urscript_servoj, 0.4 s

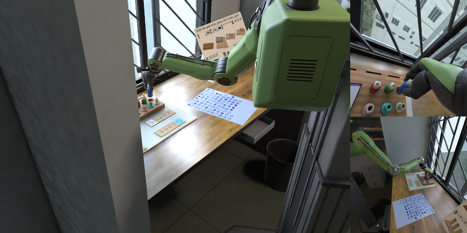R joints 20 32 77 -76 53, 542 -487 846, -1 -2 -100, 51 -86 1, 16, tips 15 31 125, 24 62 126, 6 62 125, -10 43 56. Torso joints 740. Base. Camera 215 737 1552, 14 -81 -57, -99 -16 -2
servoj([0.3513, 0.5614, 1.3383, -1.3278, 0.9319])
rq_move(213)
set_thumb([0.015, 0.031, 0.125])
set_index([0.024, 0.062, 0.126])
set_middle([0.006, 0.062, 0.125])
set_ring([-0.010, 0.043, 0.056])
set_torso([0.740])
set_base([0.000, 0.000, 0.0000])

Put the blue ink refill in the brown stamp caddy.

servoj([0.3457, 0.5538, 1.2891, -1.2600, 0.9201])
rq_move(252)
set_thumb([0.017, 0.046, 0.120])
set_index([0.023, 0.052, 0.123])
set_middle([0.006, 0.057, 0.123])
